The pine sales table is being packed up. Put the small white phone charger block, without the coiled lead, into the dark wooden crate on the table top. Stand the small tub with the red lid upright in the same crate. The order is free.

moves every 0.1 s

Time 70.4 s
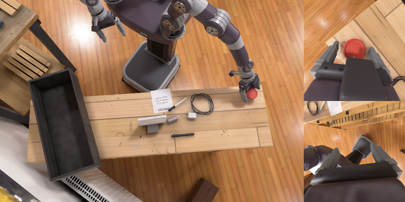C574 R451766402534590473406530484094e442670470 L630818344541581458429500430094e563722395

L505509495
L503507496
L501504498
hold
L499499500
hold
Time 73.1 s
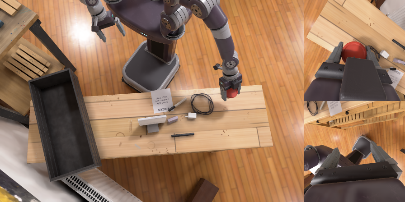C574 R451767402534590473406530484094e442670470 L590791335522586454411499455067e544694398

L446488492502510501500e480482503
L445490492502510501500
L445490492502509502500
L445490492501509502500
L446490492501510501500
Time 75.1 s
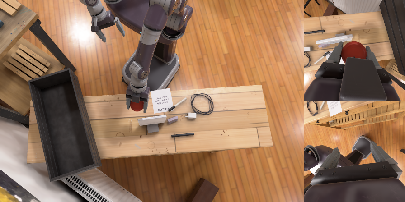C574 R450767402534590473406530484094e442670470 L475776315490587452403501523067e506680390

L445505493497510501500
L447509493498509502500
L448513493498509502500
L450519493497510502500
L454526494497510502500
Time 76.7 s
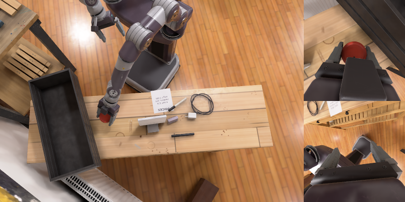C574 R450767402534590473406530484094e442670470 L434811308468581451417500555067e484714374

hold
L501499501
L502499502
hold
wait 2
L500509501500501500500
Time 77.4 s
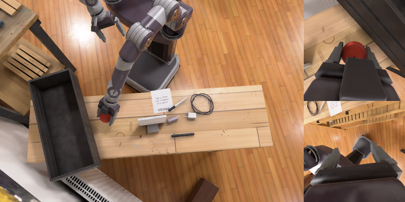C574 R450767402534590473406530484094e442670470 L434811308468581451417500555067e484714375

L501518501
L501519500
L501515500
L501511501
L500507502
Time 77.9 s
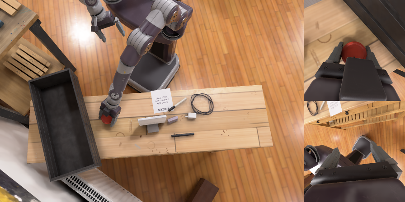C574 R450767402534590473406530484094e442670470 L434820308468581452417500556067e484723374

L500503502
hold
L501500501
hold
L501500500500500500520
hold
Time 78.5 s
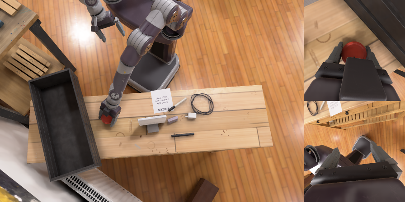C574 R450767402534590473406530484094e442670470 L434821308467581452417500556081e484724374

hold
hold
hold
hold
R499502494497494503500 L501482502500498500500
R498506486493488506500 L502465502500496500500
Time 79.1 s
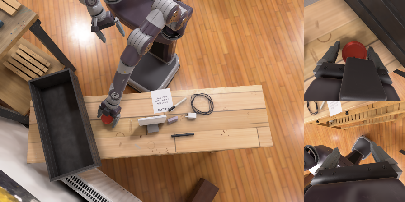C574 R450767401533590472406528480094e442670469 L434818308468581451416500555087e484722375

R497508482491484508500 L505455502500494500500
R496509478490480509500 L509449501500493500500
R496510476489478511500 L516448502500493500500
R495511474488477512500 L524450502500492499507
R495511474488477512500 L533456503501492499500
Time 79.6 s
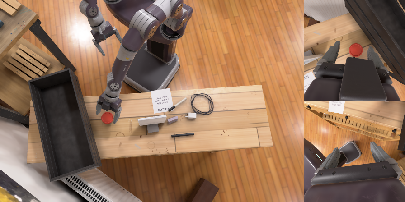C574 R448772390529590468416508447094e440673457 L440794309473581447411500545087e489700381

R495511474489478512500 L540462504501492500500e523465514
R496510474489478513500 L546470505500492500500e525470515
R496510474489477514500 L551478505500492499500
R495511474489477514500 L554485505500492499500
R494510474490478514500 L554492505501493499500
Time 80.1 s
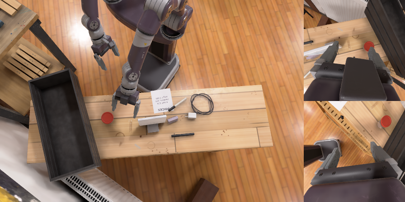C574 R446779373523589460453475416094e438678445 L466777311482581444405500530094e503685390

R494510474491478514500 L551497505501493499500
R495511474491477515500 L546501505500493499500
R495511474491477516500 L540502505500494499500
R495510474491478516500 L535502505500495499500
R494510474492478516500 L528503504500496499500
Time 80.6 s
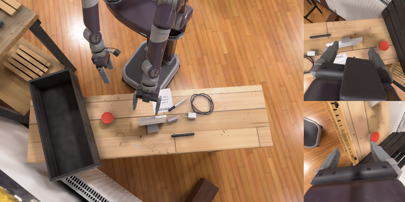C574 R444785360518588455496455411094e438686434 L488777313488581443402500521094e513682395

R494511474492478516500 L521502503500497500500
R495511474493478516500 L512501502500498500500
R495510475493478517500
R494510475493479517500
R494510475494479517500
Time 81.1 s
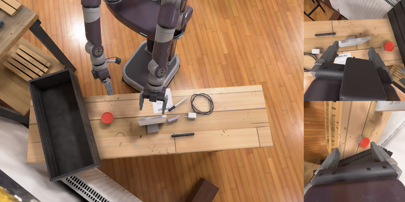C574 R441793343511585449551451429094e438696424 L496779314490581442401500517094e514683396

R494510474494479518500
R495510474495479519500
R495511475495479519500
R495512475496479518500
R495512477496480518500
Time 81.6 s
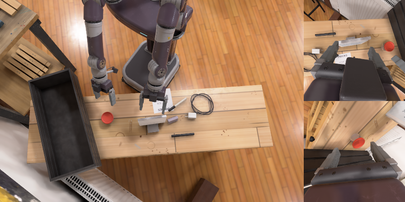C574 R438799329504583444587470461094e438706414 L496778314490581442401500517094e514683396

R496512479496481517500
R497511482497484516500
R497510485498486514500
R498510488498488512500
R498509492498490510500
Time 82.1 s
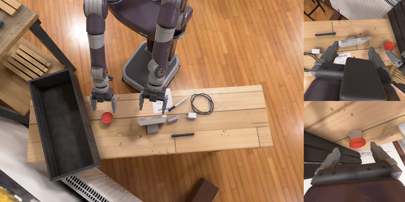C574 R437806319499580440599495491094e439714406 L496779314490581442401500517094e514683396

R499504496
hold
R500499502500500500500
hold
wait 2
R499499502
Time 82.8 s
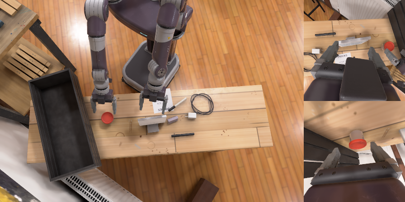C574 R437807317498580440600500496094e439716405 L496779314490581442401500517094e514683396

R499498503 L499498502
hold
hold
R500499501
hold
R502503496
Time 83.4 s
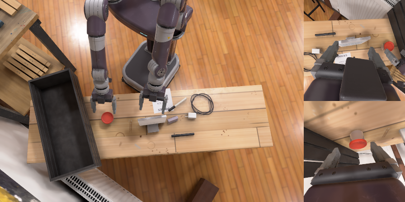C574 R437807318498580440600500496094e439715405 L495778314490581442401500517094e514683396

R504510488500499501500
R505516482
R503518482499500500500
R501517484
R500514488
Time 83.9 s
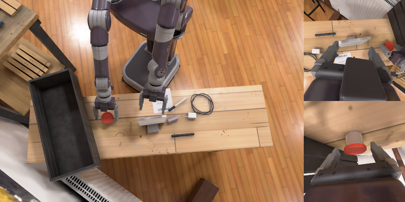C574 R439816309498580440600500497094e440728399 L495778314490581442401500517094e514683396

R500511491
R500508493
R500505496
hold
hold
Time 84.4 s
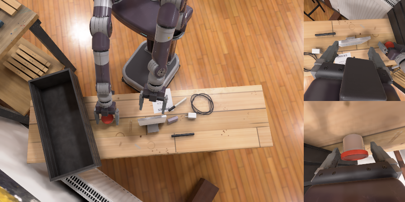C574 R439820305498579439600500497094e440734397 L495778314490581442401500517094e514683396

hold
hold
R499499501500500500460
R499499501500500500460
R500499501500500500460
R500499502499500500460
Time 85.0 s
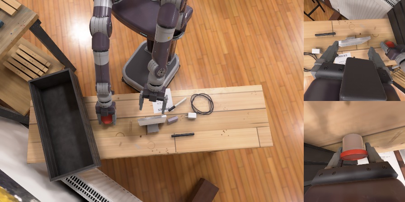C574 R439820305498580439600500497065e440734397 L495778314490581442401500517094e514683396

R500499502499500500490
R500499502500500500490
R500499501500500500490
hold
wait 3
R500485501
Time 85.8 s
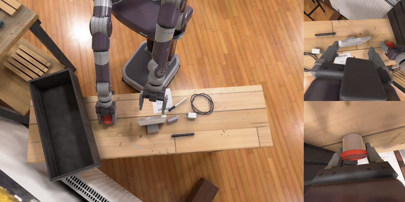C574 R439820305498579439600500497065e440734397 L495778314490581442401500517094e514683396

R499470502500499500500
R498459502
R496453502500499500500
R491449503500498500500
R486447503
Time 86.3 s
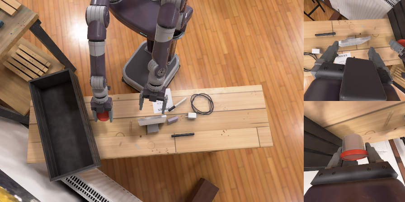C574 R437799305499579439600501499065e439719402 L495778314490581443401500517094e514683396

R480449503501498499500
R472454505501498500500
R463461506500498500500
R457470507
R452481507500499500500
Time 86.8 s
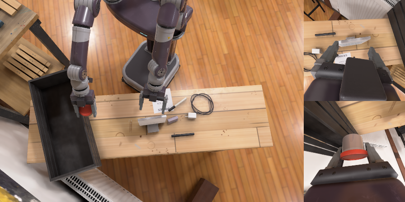C574 R420777307501579439600500502065e430709407 L495778314490581442401500517094e514683396

R449490507500498500500
R449498507
R452503507499499500500
R458507507499499500500
R463507506
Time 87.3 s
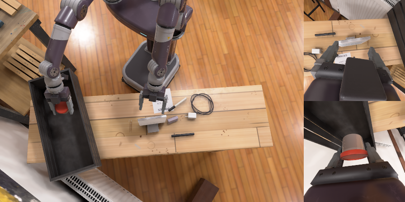C574 R394777309504579439600499505065e415715408 L495778314490581442401500517094e514683396

R470507505500499501500
R477507504
R487504503
hold
hold
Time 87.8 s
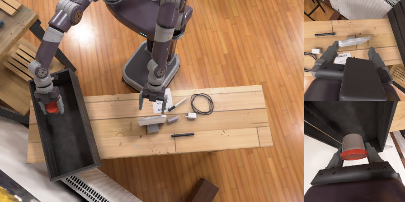C574 R383780310504579439600500506065e409721407 L495778314490581442401500517094e514683396

hold
hold
hold
hold
hold
R501512501
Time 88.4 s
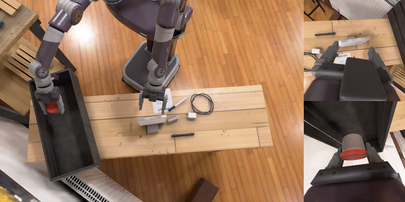C574 R383780310503579439600500506065e409721407 L495778314490581442401500517094e514683396

R501527501
R500537501
R500540501499500499500
R500541502
R500537502
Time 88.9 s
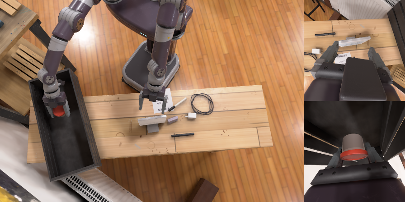C574 R383802310504579439600499506065e408731405 L495778314490581442401500517094e514683396

R500533502
R500528501
R500523502
R500518501
R500514502
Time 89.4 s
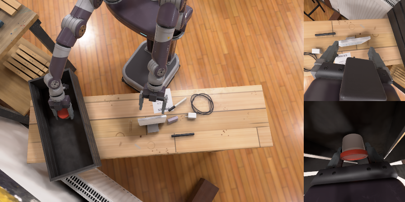C574 R383816310504579439600499506065e407742403 L495778314490581442401500517094e514683396

R501509502
R501504502
hold
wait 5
R500498501500500500522
hold
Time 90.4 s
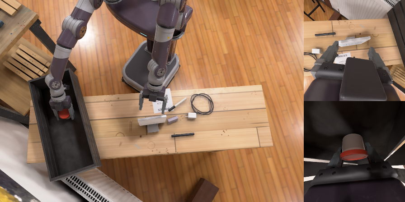C574 R383818310504579439600499506065e407744403 L495778314490581442401500517094e514683396

hold
hold
hold
hold
hold
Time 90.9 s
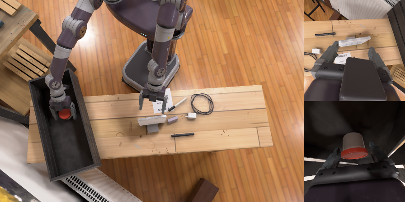C574 R383818310504579439600499506087e407744403 L495778314490581442401500517094e514683396

hold
R501486503 L513494501500493500467
R502471503 L526488501500485500500
R503459505e501484501 L538484501500479500500e506495509
R503453508 L546483501501474500500e505491504
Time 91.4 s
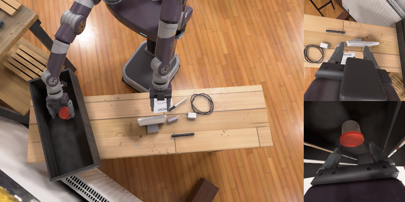C574 R384805311504579439600499506087e408737405 L508774314504581442400499493061e516681400

R504450511e502482506 L551485501501471500500e505491500
R506451514e504497508 L553490501500471500500e505494495
R508456520 L554501501500470499500e504502489
R509458523500500501507 L552510501500470499500
R510464525 L545522502500470499500
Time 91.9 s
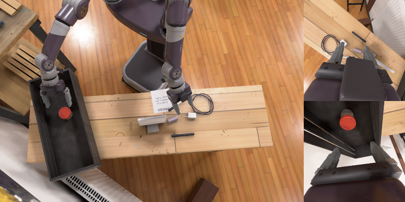C574 R387780320503579438600501506094e414724416 L535774315533582454419499442061e519680396

R511471526 L537533503500470499500
R510479525 L527540503500471500500
R509484524 L518541503500473500500
R508488521 L512539504500476499500
R506491517 L507535504499479499500
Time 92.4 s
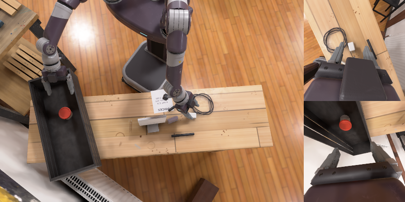C574 R392771332503579439600500506094e419712428 L547796316551583477457501410061e519695378

R503495510 L504530504499483500500
L502523503500487500500
R500500502 L500513502500492500500
hold
hold
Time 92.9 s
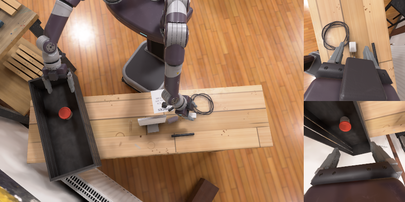C574 R393770333504579439600500506094e420710430 L548805317554583486473501404061e518703370

hold
L500499502
hold
hold
hold
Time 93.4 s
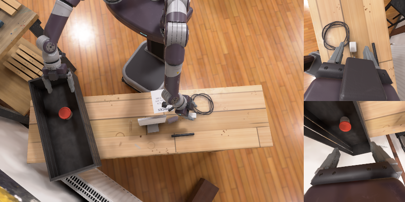C574 R393770333504579439600500506094e420710430 L548805317554583485473501404061e518703370

hold
R499499502
hold
R499499501 L500499501
hold
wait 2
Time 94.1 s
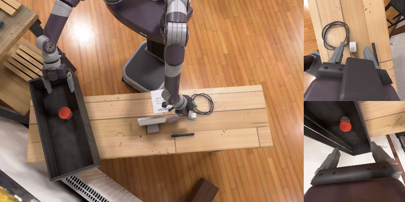C574 R392770333504579439600500506094e420710430 L548805317554583485473501404061e519703370

L501511501
L502522501499499500500
L503525500
L504523500
L504520500
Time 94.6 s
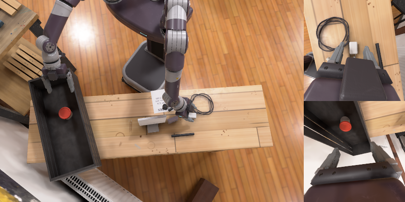C574 R392770333504579439600500506094e420710430 L549815317555583486474500403061e519711366

L504516500
L504512500
L503508501
L501503501
hold
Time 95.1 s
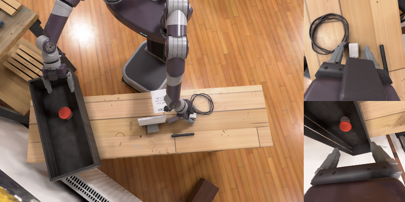C574 R392770333504579439600500506094e420710430 L551822316554583485474500403061e520716363

hold
L500499501500500500460
L500499501500500500460
L500499501499500500460
L500499501499500500468
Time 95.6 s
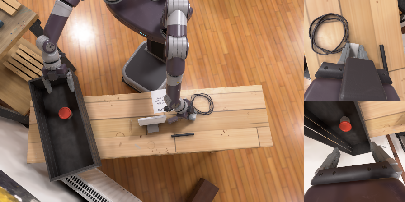C574 R392770333504579439600500506094e420710430 L551822316554582485474499403029e520716364

hold
hold
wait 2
L499485501500504500500
L498470500500509500500
L496458500500512500500
